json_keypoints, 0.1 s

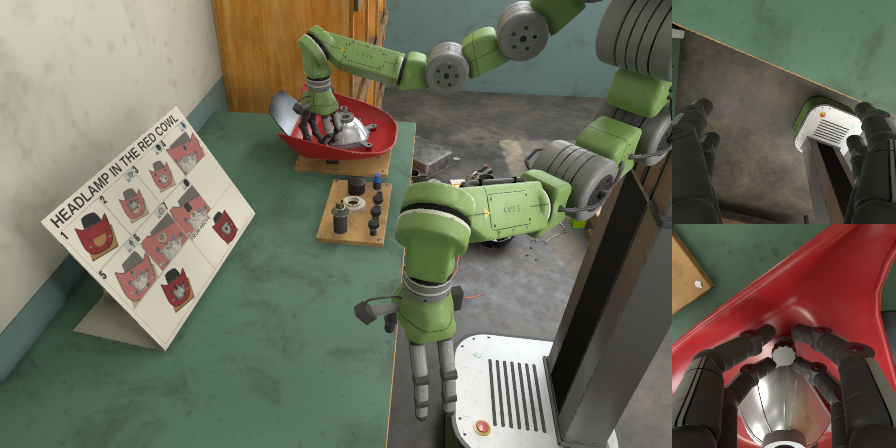R 642 -222 59, 0 0 -100, 88 -47 0, 13, tips 19 -15 146, 18 15 146, -18 15 147, -18 -17 147. L 362 507 125, 0 0 -100, 36 -93 0, 126, tips 18 74 147, 18 -74 147, -18 -74 147, -18 74 147. Base. Camera 387 979 730, 14 -78 -61, -99 -17 -2
{"right": {"points": [641.8, -222.1, 178.7, 627.4, -214.6, 58.6, 657.0, -230.2, 58.7], "thumb": [18.7, -14.6, 146.4], "index": [18.4, 14.8, 146.4], "middle": [-18.4, 14.7, 146.6], "ring": [-18.4, -16.5, 146.6]}, "left": {"points": [361.9, 507.1, 245.0, 388.1, 438.9, 125.1, 336.1, 575.4, 125.0], "thumb": [18.4, 74.0, 146.6], "index": [18.4, -74.1, 146.5], "middle": [-18.4, -74.1, 146.5], "ring": [-18.4, 74.1, 146.5]}, "base": [0.0, 0.0, 0.000]}

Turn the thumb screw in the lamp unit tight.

{"right": {"points": [640.9, -225.0, 177.8, 624.4, -224.0, 57.8, 658.0, -226.3, 57.9], "thumb": [18.7, -14.8, 146.4], "index": [18.4, 15.2, 146.5], "middle": [-18.4, 15.0, 146.7], "ring": [-18.4, -15.5, 146.6]}, "left": {"points": [361.7, 506.7, 245.3, 388.0, 438.5, 125.3, 336.0, 575.1, 125.3]}, "base": [0.1, 0.0, 0.000]}
